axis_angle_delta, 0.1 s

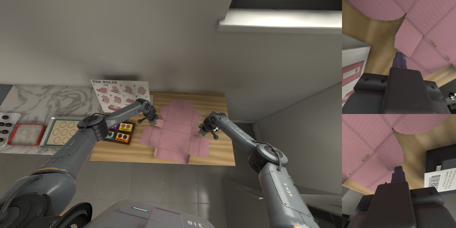R 470 -186 52, 0 -1 -100, 88 -47 1, 0. L 470 211 51, 0 1 -100, -89 -47 -1, 0. Base. Head 12 69. Camera 215 12 974, 36 8 -93, 21 -98 0

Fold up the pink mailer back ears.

right position: -0.1 -1.2 -0.2; rotation: 1.00 0.05 0.01 0.7
left position: 0.0 1.2 -0.2; rotation: -1.00 0.03 -0.05 0.7; gripper: 0.0
base: 0.0 0.0 0.0
head: 0.1 0.0
